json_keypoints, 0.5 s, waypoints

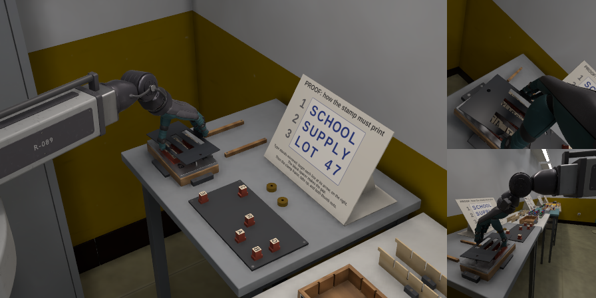R 606 278 75, 1 2 -100, 97 24 1, 93, tips 15 -10 122, 21 104 119, 4 104 123, -13 104 119, -28 97 101. Base. Camera 175 -1033 963, 32 76 -56, 91 -41 -4
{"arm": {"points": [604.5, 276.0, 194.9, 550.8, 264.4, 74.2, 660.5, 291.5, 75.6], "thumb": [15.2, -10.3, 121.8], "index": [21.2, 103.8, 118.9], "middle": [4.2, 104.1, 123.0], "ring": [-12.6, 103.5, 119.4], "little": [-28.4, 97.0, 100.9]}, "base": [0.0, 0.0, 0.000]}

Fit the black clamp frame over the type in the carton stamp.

{"arm": {"points": [599.4, 277.5, 191.1, 549.0, 271.2, 70.6, 652.2, 285.0, 71.7], "thumb": [15.5, 12.5, 124.7], "index": [21.2, 93.0, 121.8], "middle": [4.1, 99.1, 123.6], "ring": [-11.8, 100.0, 120.4]}, "base": [0.2, 0.0, 0.000]}
